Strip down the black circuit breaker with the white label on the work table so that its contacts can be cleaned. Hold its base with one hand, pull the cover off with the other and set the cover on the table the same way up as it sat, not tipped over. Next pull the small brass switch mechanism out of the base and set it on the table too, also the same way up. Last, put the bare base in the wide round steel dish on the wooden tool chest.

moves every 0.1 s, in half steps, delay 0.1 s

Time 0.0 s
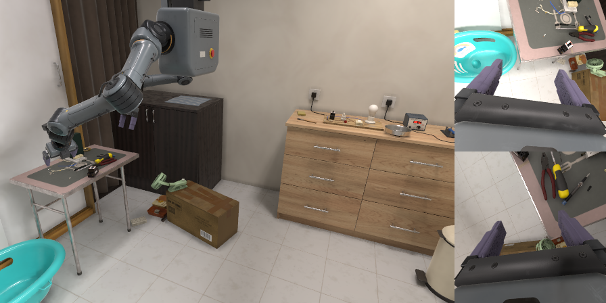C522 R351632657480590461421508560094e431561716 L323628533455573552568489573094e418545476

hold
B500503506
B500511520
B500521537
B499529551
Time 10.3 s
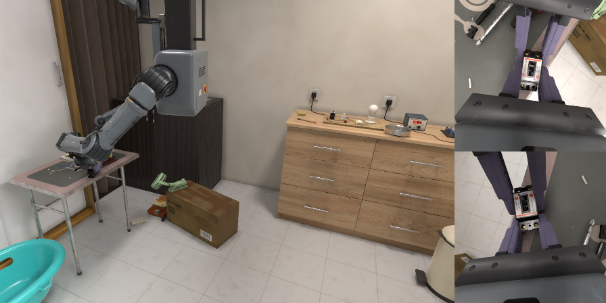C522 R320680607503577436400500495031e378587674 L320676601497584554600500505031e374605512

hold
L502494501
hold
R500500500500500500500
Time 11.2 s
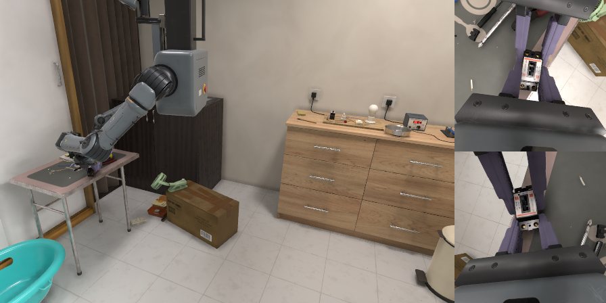C522 R320679607503576435400500495031e378586674 L320675601497583555600500505031e374605512

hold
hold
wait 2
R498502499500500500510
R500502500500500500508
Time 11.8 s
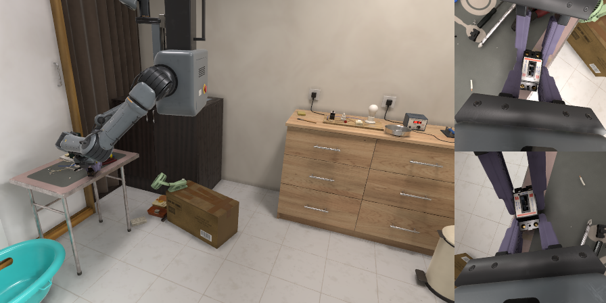C522 R320679607503576435400500495031e378586674 L320675601497583556600500505031e374605512

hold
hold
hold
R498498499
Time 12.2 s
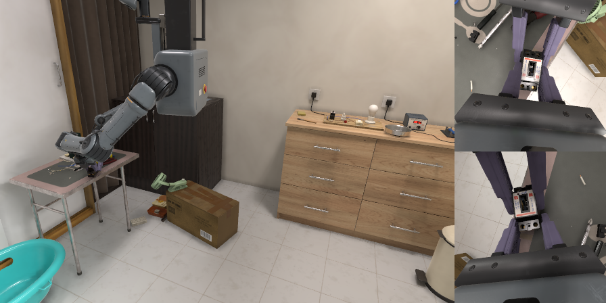C522 R320679607503576436400500495039e378587674 L320674602497583556600500505032e374605512

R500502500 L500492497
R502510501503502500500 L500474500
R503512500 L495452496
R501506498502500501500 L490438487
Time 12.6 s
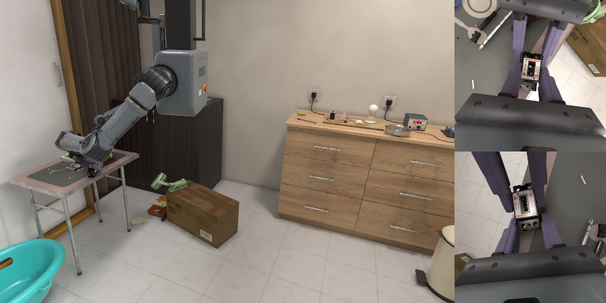C522 R320680607503577436400500495039e379587674 L320672602497583556600500505033e374605511

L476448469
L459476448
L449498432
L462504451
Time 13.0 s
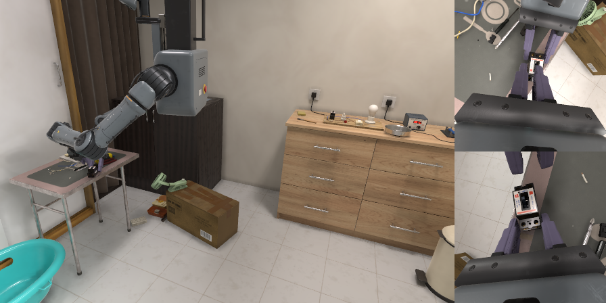C522 R320680607503577437400500495039e379587674 L315662595497583556600500505007e371600506

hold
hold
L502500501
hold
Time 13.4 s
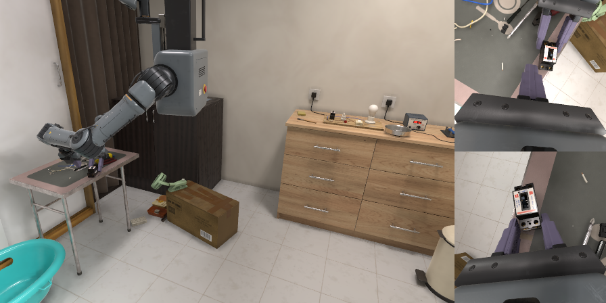C522 R320680607503577437400500495039e379587674 L310662589497583556600500505000e370598505

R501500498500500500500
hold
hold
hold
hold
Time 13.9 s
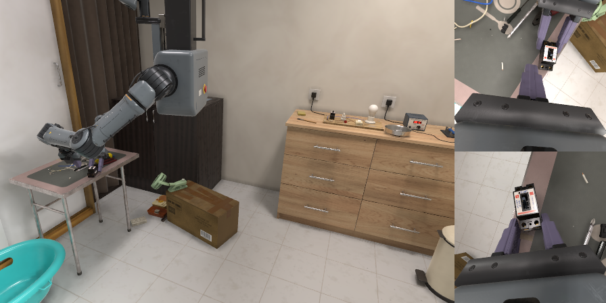C522 R320680607503577437400500495039e379587674 L310662589497583556600500505000e370598504

L506502505500500500540
L514504511500500500540
L521506519500498500540
L526506522500498500540
L529508525500498500540
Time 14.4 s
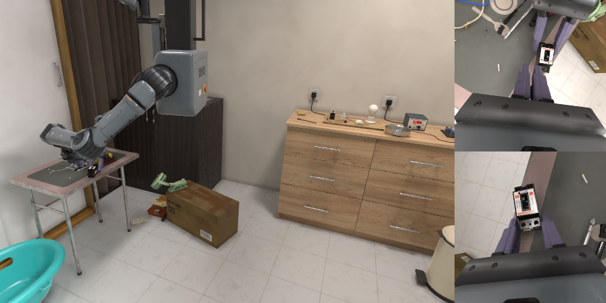C522 R320680607503577437400500495039e379587674 L313663591497583556600500505016e371600505

L529512528
L526518525502498501500
L520524520
L511528516
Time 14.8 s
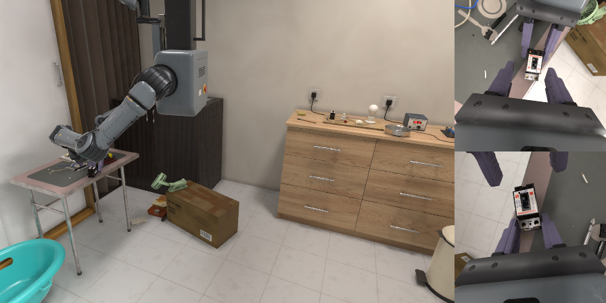C522 R320680607503577437400500495039e379587674 L319666597496583556600500507056e374603506

L503528512
L501526508
L501522506
L500520503
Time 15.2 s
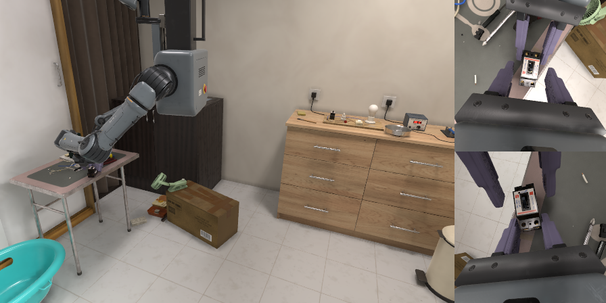C522 R320680607503577437400500495039e379587674 L320672600496582557600500507056e375605508

L499516504
L499512504
L500508503
hold
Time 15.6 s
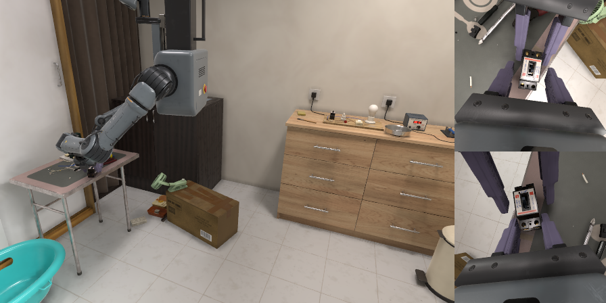C522 R320680607503577437400500495039e379587674 L320675601496582557600500507056e375605510

L500502500
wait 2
L500500500500500500460
L500500500500500500460
L500500500500500500460
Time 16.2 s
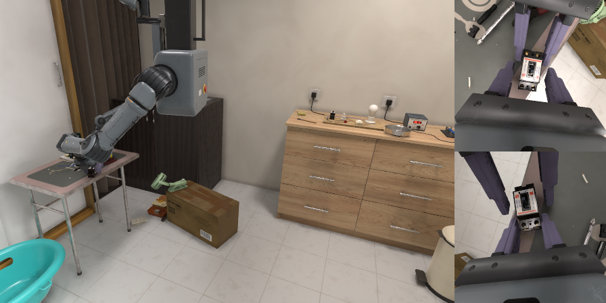C522 R320680607503577437400500495039e379587674 L320676601496582557600500507056e375605510

hold
L500500500500500500460
L500500500500500500467
L500498500
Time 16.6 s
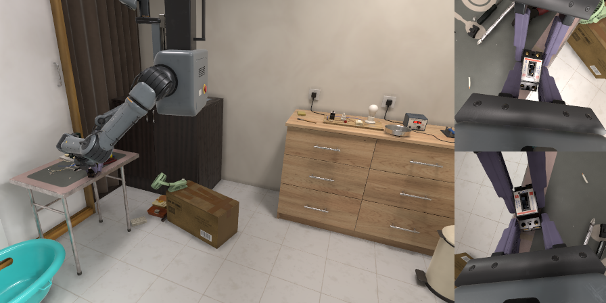C522 R320680607503577437400500495039e379587674 L320676601496582557600500507031e375605510

L500488500
L498478499
L500468500
L500460500
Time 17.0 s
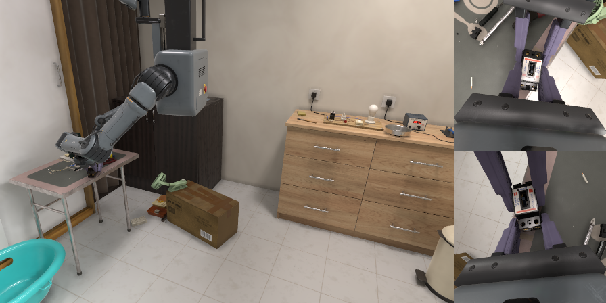C522 R320680607503577437400500495039e379587674 L320674601496582557600500507031e375605509

L500458500e497496498
L500464500
L502482501
hold
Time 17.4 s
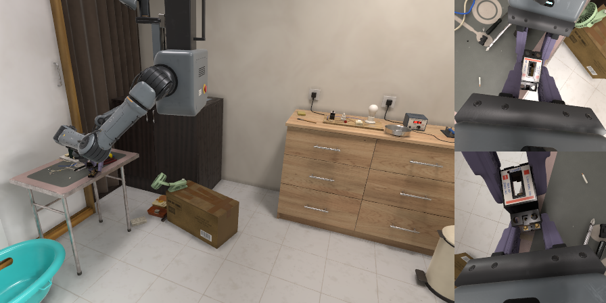C522 R320680607503577437400500495039e379587674 L321665601496582557600500507031e374604508

L498500499
hold
hold
hold
L490500487
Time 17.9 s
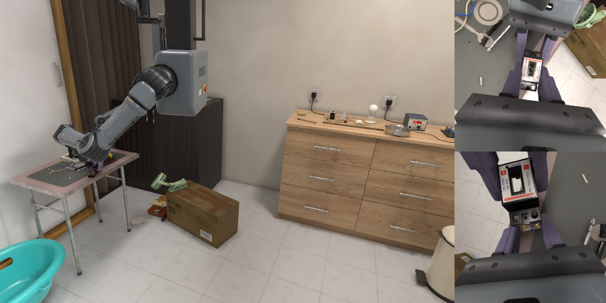C522 R320680607503577437400500495039e379587674 L320664601496582557600500507031e374604508

L476498472
L463498456
R498500499 L455498444500502500500
L448500437
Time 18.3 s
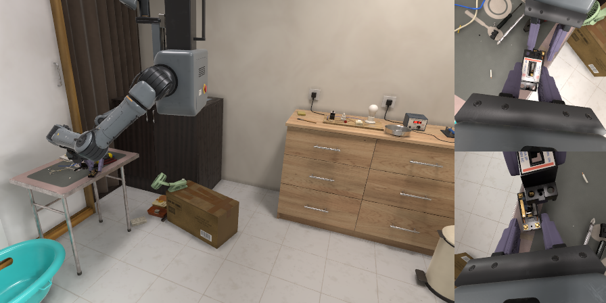C522 R320680607503577437400500495039e379587674 L315664593496582557600500507031e372602506

L446502435500502500500
L453514440
L460528451498502499500
L475542470
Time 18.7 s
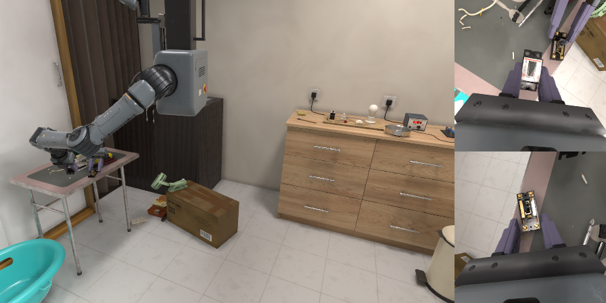C522 R320680607503577437400500495039e379587674 L304666580497582557600500505031e368596503

L489548489
L500548497
L501540498
L500528500
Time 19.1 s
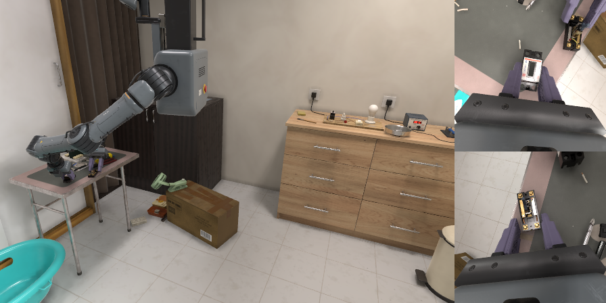C522 R320680607503577437400500495039e379587674 L301676577498583556600500505031e366595508

L498520499
hold
hold
R500500500500500500461 L502502501500500500514
hold
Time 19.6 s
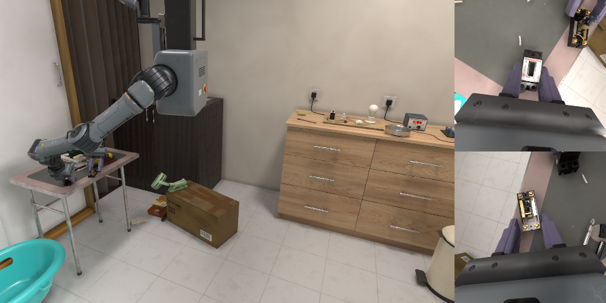C522 R320680607503577437400500495039e379587674 L301680577497582556600500505031e366595510

hold
hold
hold
L500500500
